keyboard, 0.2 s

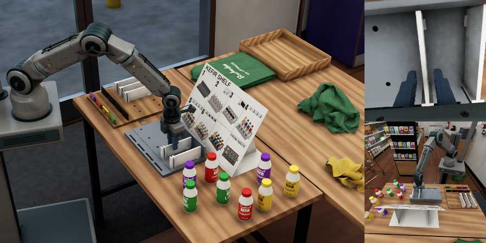R -42 1388 1809, 1 100 0, 52 0 -85, 24. Base. Camera 1438, 0 58 82, 100 0 0

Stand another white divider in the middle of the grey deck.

> a7 r33 w17
